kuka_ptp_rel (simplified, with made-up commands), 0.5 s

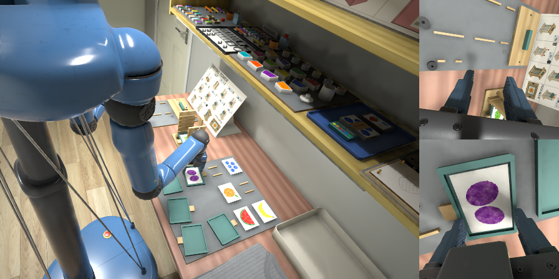R joints -18 4 94 5 -93 131, 452 -70 31, 5 11 -99, -93 38 0, 76. L joints 36 -6 132 19 -99 -132, 421 379 209, 53 0 -85, 82 -23 52, 46. Torso joints 741. Base. Camera -145 -694 954, 56 52 -64, 77 -62 17

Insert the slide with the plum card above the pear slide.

R: PTP_REL {A1 3.93, A2 6.66, A3 -5.24, A4 -5.13, A5 -5.68, A6 -4.09}
R: GRIP(35.5)
L: PTP_REL {A1 -0.02, A2 0.12, A3 -0.20, A4 -0.01, A5 0.03, A6 0.00}
